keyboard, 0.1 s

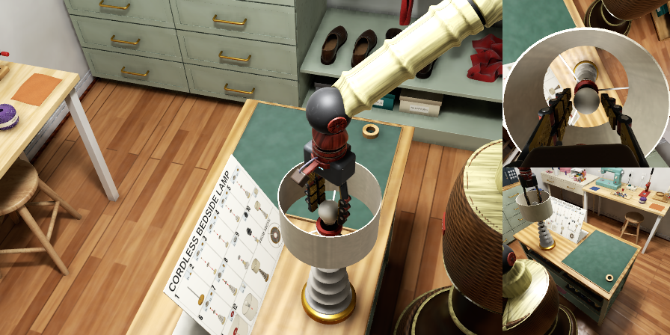R 72 992 754, 1 100 0, 71 -1 -71, 56. Base. Camera 1383, -7 75 66, 100 9 0

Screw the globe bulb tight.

> q12
